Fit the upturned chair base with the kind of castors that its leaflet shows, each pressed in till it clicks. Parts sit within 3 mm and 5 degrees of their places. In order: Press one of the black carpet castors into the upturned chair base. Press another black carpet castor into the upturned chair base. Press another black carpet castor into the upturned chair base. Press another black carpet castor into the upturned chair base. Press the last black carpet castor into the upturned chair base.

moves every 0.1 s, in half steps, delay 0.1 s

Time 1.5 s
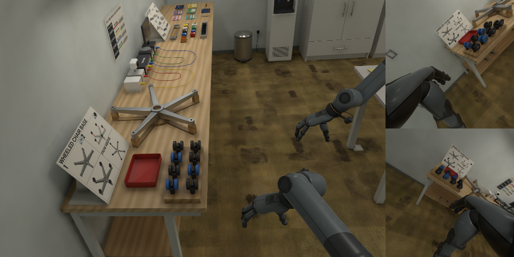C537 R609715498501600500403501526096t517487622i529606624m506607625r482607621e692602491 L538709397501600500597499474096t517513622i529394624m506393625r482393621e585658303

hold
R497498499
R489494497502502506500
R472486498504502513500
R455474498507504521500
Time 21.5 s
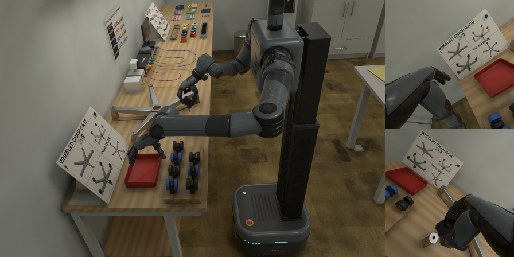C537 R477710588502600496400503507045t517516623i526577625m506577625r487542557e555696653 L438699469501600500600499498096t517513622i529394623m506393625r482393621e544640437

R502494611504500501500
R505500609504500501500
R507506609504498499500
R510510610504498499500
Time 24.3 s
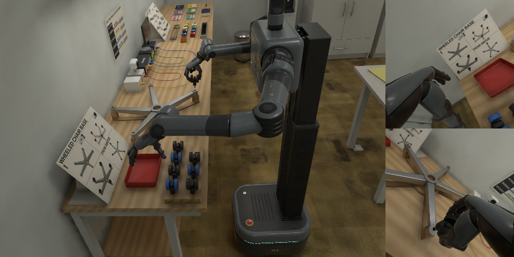C537 R484724674505600501400505505045t518515623i526577625m506577625r486543556e595676672 L438698469501600500600499498096t517513622i529394623m506393625r482393621e544640437

R496510501499500496500
R496508501
R498508501499500498500
R500510500
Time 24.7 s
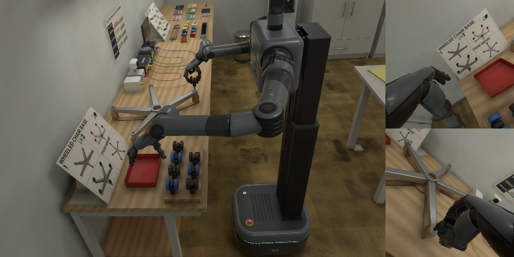C537 R483726674507600501400507505045t518515623i526577625m506577625r486543556e593677673 L438698469501600500600499498096t517513622i529394623m506393625r482393621e544640437

R500510500
R500510500
R500510500
R500510500
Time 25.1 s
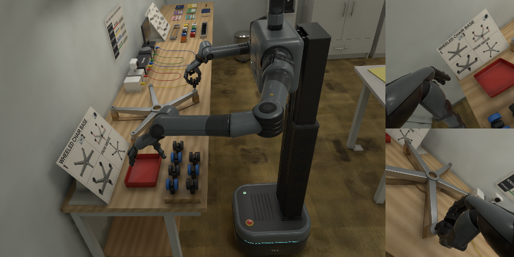C537 R483728674508600500400508505045t518515623i526577625m506577625r486543556e593677672 L438698469501600500600499498096t517513622i529394623m506393625r482393621e544640437

R500510500
R500510500
R500510500
R499510498
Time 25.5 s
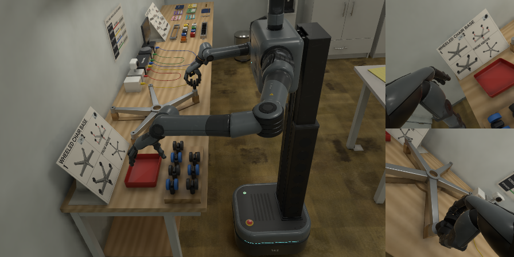C537 R483731674508600500400508505045t518515623i526577625m506577625r486543556e593678672 L438698469501600500600499498096t517513622i529394623m506393625r482393621e544640437

R499510498
R500510500
R500510500
R502512499
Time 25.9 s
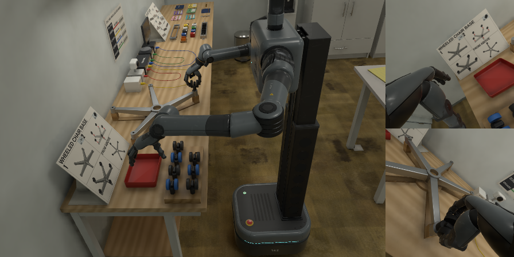C537 R483733674508600500400508505045t517515623i526577625m506577625r486543556e592679671 L438698469501600500600499498096t517513622i529394623m506393625r482393621e544640437

R502514499
R502518499
R500498500
hold
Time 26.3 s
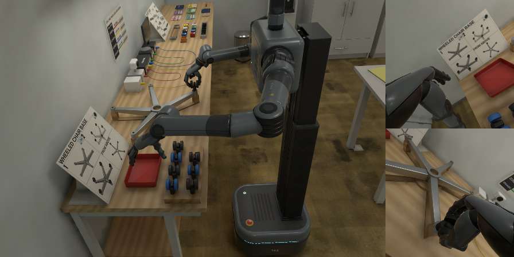C537 R483734674507600501400507506045t517515623i526577624m506577624r486543556e592679671 L438698469500600500600500498096t517513622i529394623m506393625r482393621e544640437

R500500500
hold
hold
hold
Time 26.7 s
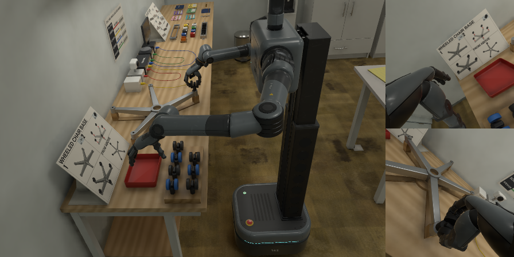C537 R483733674508600500400508506045t517515623i526577625m506577625r486543556e592679671 L438699469501600500600499498096t517513622i529394623m506393625r482393621e544640437

R502496499
R502494499
R502492499
hold
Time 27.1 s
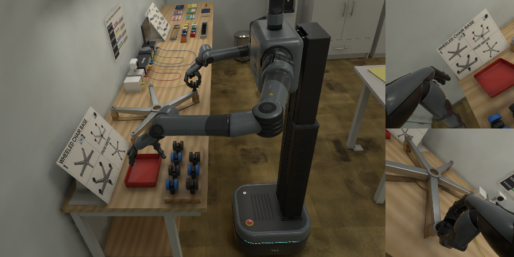C537 R483733674508600500400508505045t517515623i526577625m506577625r486543556e592679671 L438699469501600500600499498096t517513622i529394623m506393625r482393621e544640437

hold
R501496497t501518497i499490498m500491497
R501500497t500499500i500499500m500499500
Ri500501500m500501500
Rt500499500i500501500m500501500
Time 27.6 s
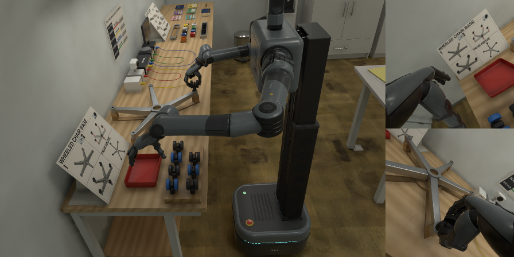C537 R483733674508600500400508506047t517514623i526578625m506578625r486543556e592679671 L438698469501600500600499498096t517513622i529394623m506393625r482393621e544640437

R502500499t500499500i500502500m500502500
Rt500498500i500502500m500502500
Rt500492500i501508500m500508500r500499504
Rt500491500i501511500m500510500r500497506
Rt500493500i501508500m500507500r500498507
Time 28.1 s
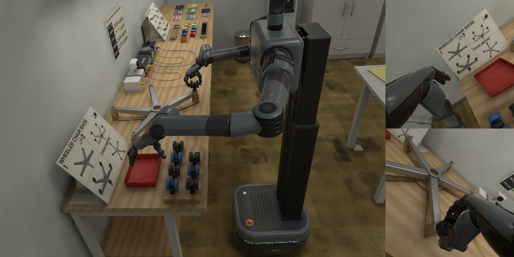C537 R483733674508600500400508505054t517511623i527582625m506582625r486543557e593679671 L438698469501600500600499498096t517513622i529394623m506393625r482393621e544640437

Rt500497500i500502500r500499506
R500490500r500500504
R500472500t500501500i500499500r500500503
R498452494t500501500
